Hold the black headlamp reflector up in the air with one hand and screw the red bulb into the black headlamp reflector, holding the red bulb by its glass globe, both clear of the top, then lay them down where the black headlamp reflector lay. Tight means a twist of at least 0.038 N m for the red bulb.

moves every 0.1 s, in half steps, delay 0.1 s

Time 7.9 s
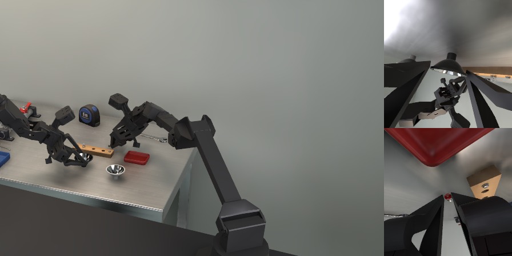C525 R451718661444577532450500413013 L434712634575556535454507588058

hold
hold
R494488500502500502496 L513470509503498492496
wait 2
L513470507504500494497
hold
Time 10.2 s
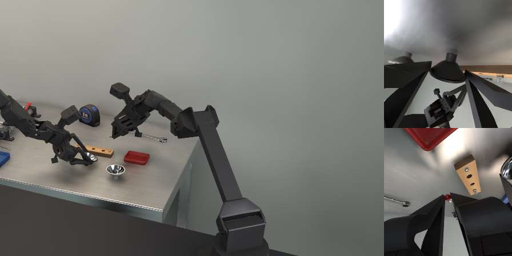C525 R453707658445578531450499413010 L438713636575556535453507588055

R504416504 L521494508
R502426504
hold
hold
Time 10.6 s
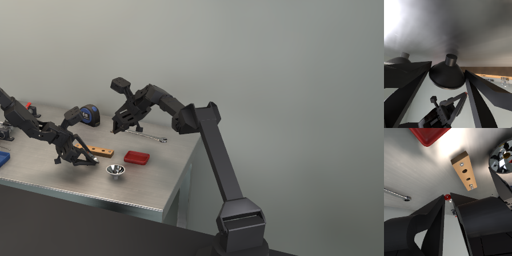C525 R453703657445578531450499413010 L440714637575556535453507588055

hold
L510486503502500496490
hold
hold
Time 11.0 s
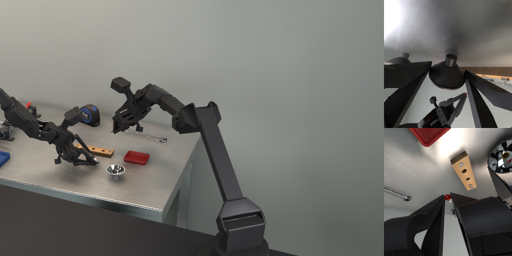C525 R453703657445578530450499413010 L440714637575556535453507588054

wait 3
R500434472509482489500 L514452501504502494500
R503426434510460473500 L522420496505502488500
R508408397513440459500 L543406485510506479500
R512394375512430453500 L566400473516508467500
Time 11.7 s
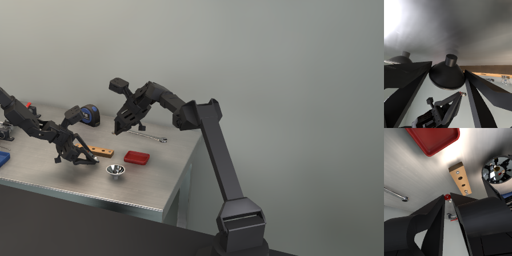C525 R455701652450583525461504408010 L441711636575556535454508588054

R526386362512426449500 L589408459521512456500
R543386358510426449500 L602410450524514448500
R564388361506428449500 L606422444524514444500
R574392366504432450500 L604430440524514444500
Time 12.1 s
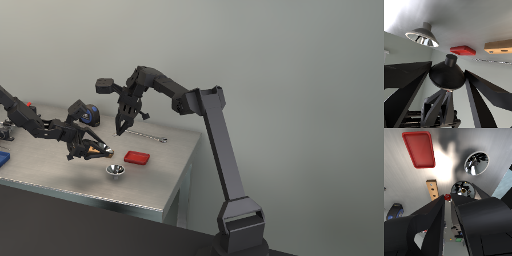C525 R458692632466593511500512401010 L451701631585539535460507591054

R577400382503440456500 L602428440524512444500
R572410398501448462500 L600428442524512446500
R558424423502462472500 L596428445524512446500
R544440446502474480500 L588432449522512450500
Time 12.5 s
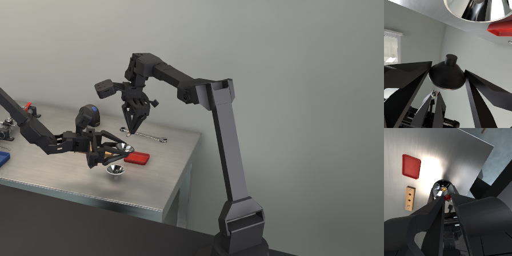C525 R470680612490600502538505408010 L466693621595509531469505595054

R526454468503486490500 L571440458519510458500
L552450470514506469500
R505468492 L533460483508504479500
hold
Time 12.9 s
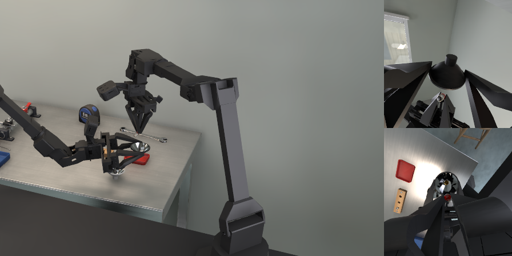C525 R475676606500600499549499413010 L479687613596484524475501597054

hold
hold
L506476500
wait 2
R527480510508500503500
R552490524510500503500
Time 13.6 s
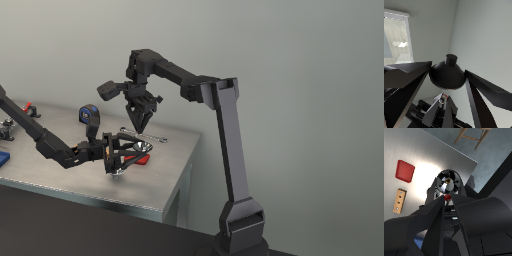C525 R476676606501600499549499413010 L480686613595482524476501597054

R573498537512500503500
R579502540512502503500
R562518529
R537532517506502502500
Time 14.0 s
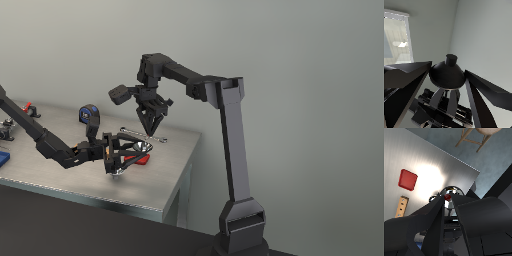C525 R485680610501600501549501413010 L480686613595482524476501597054

R510530505504500502500
R494516500
R486496499504498502500
R480476500506500504500
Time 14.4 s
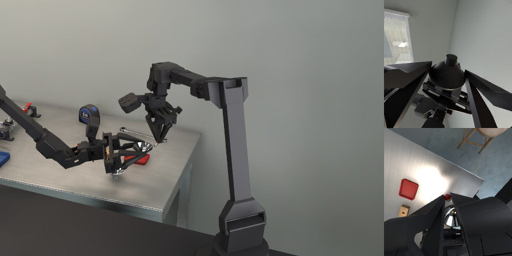C525 R489685611501600503548502413010 L480686613595482524476501597054

R480462498508500503500
R480454500508500505500
R484452501
R484452501
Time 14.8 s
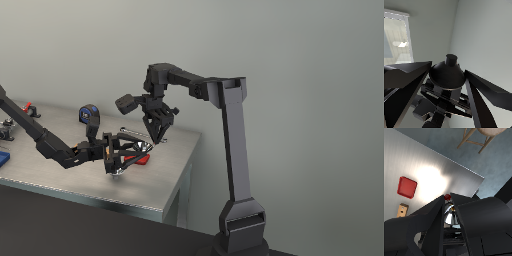C525 R487686611501600503548502413010 L480686613595482524476501597054

R484456501
hold
hold
hold
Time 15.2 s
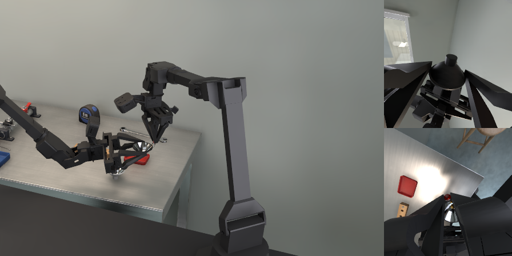C525 R487685610501600503548502413010 L480686613595482524476501597054

hold
hold
R486460503
R484460501509500507500
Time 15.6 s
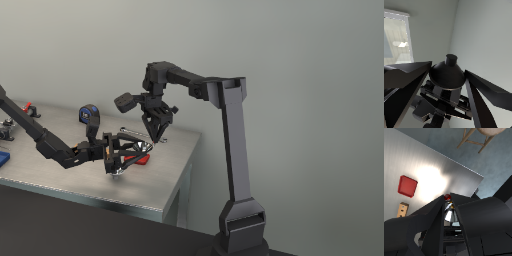C525 R487685610501600503548502413010 L480686613595482524476501597054

R482460499
R482460499509500509500
R482462499
hold
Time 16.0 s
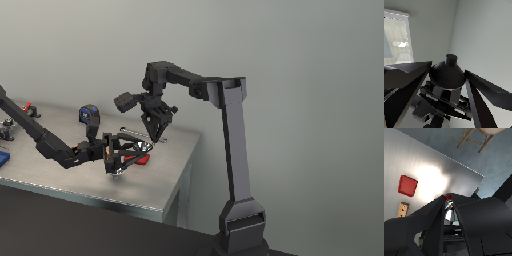C525 R486684610501600503548502412010 L480686613595482524476501597054

hold
hold
hold
hold
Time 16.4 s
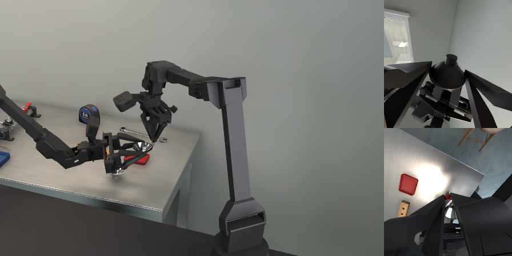C525 R485684610500600503548503412010 L480686613595482524476501597054

hold
R498452506508486505497
R503442510510472505500
R498442502512448503500
R489450493514432503500
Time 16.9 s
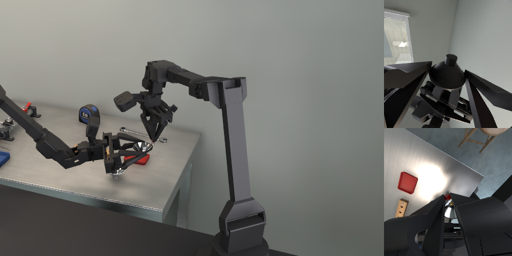C525 R486683610499600503554503416010 L480686613595482524476501597054

R477462482516420503500
R466476473516412503500
R464484473514412503500
R468486478514414503500
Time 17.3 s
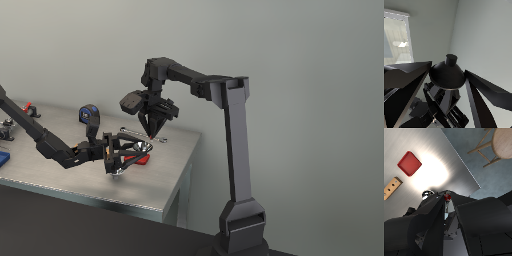C525 R484681608497600507584506447010 L480686613595482524476501597054

R481492487514420503500
R490494495514426503500
R496496498512442503500
R498494500508456503500
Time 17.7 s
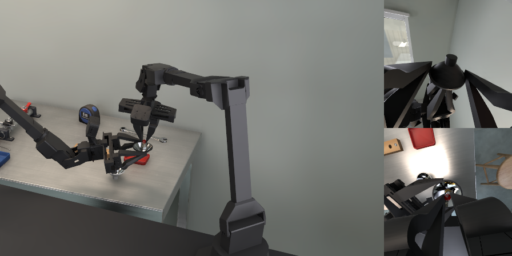C525 R480684605493599509600507493010 L480686613595482524476501597054

R500488502506476506500
hold
R500480504
R500478504506500504500
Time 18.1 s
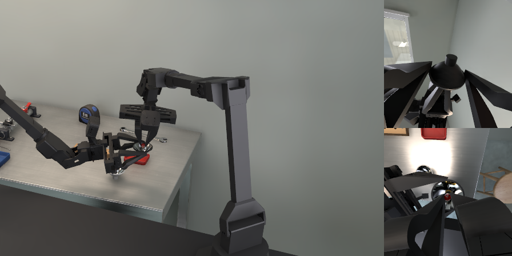C525 R480686605491599509599508513010 L480686613595482524476501597054

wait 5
R498476500504500504500
R498478498502500504500
R496488500
R496498500500500502500
R498502502
